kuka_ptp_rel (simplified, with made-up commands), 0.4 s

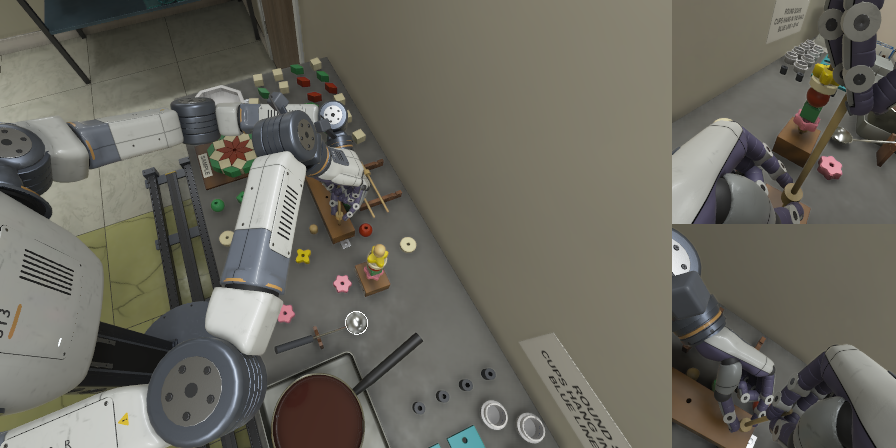R joints 96 -6 -87 66 -111 78 -117, 593 172 207, -12 2 -99, 97 21 -11, 0, tips 14 43 122, 22 51 125, 4 49 125, -13 51 122, -27 53 110. L joints 56 37 -49 59 118 -76 -16, 606 176 86, -49 -63 -60, -79 62 0, 5, tips 14 -34 124, 16 -63 125, 6 -44 69, -10 -41 62, -21 -40 56. Torso joints 665. Camera 536 -194 773, 7 44 -89, 98 -18 -1

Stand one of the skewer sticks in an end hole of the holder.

R: PTP_REL {A1 -0.40, A2 0.03, A3 -0.34, A4 0.19, A5 -0.30, A6 -0.35, A7 0.29}
L: PTP_REL {A1 -0.36, A2 -0.25, A3 0.06, A4 -0.52, A5 -0.08, A6 0.04, A7 -0.63}
L: GRIP(0.0)
